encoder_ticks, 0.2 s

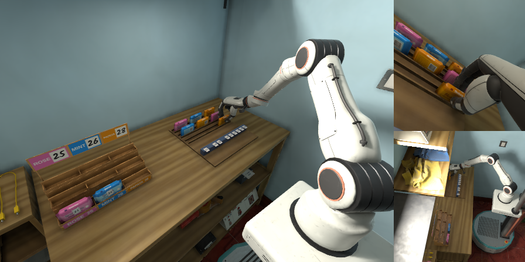R joints 32 50 88 -74 -36 65, 767 -276 880, 29 3 -96, 95 12 29, 20, tips 21 45 177, 34 86 178, 9 86 178, -14 57 94, -30 56 84. Torso joints 578. Base. Camera 56 459 1493, 65 -48 -59, -57 -82 4
2416,2611,3049,1211,1637,2783,20,21,45,177,34,86,178,9,86,178,-14,57,94,-30,56,84,578,0,0,2048

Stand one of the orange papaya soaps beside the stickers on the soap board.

2416,2612,3050,1213,1637,2781,5,22,52,175,33,80,177,8,84,177,-14,57,91,-30,56,83,578,0,0,2048
